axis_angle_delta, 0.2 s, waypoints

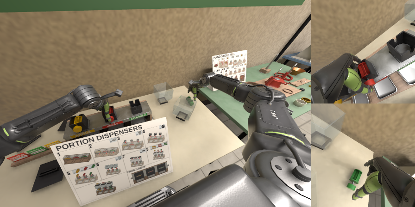R 580 -527 80, -8 2 -100, 98 -17 -8, 67, tips 15 -9 124, 15 102 125, 6 44 75, -10 40 66, -21 40 59. L 528 72 180, -6 0 -100, -100 0 6, 54, tips 15 0 124, 15 -94 125, 6 -45 63, -10 -42 56, -22 -42 51. Base. Head -21 45. Camera 99 -32 615, 66 -26 -71, -37 -93 0

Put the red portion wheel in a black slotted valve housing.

right position: 0.0 0.0 0.0; rotation: 0.97 -0.23 -0.02 0.1; gripper: 6.6; thumb: 0.0 0.0 0.0; index: 0.0 0.0 0.0; middle: 0.0 0.1 0.0; little: 0.0 0.0 0.0
left position: 0.0 0.0 0.0; gripper: 3.9; thumb: 0.0 -0.7 0.1; index: 0.1 0.8 0.1; middle: 0.0 0.0 0.0; ring: 0.0 0.0 0.0; little: 0.1 0.1 0.1
base: 0.0 0.0 0.0
